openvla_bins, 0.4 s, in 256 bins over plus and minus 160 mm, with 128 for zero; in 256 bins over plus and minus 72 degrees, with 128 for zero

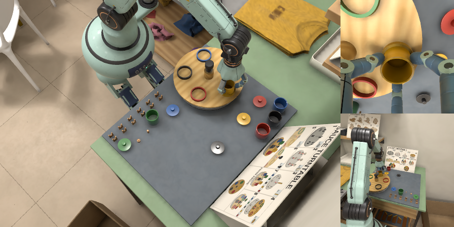R 217 -108 1225, 7 45 89, 38 82 -44, 44, tips 0 -30 146, 27 15 146, -26 15 146. Base. Camera 1171, -7 -44 -89

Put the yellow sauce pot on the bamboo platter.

128 128 128 128 128 128 99 128 117 130 140 134 131 115 135 131 128 128 128
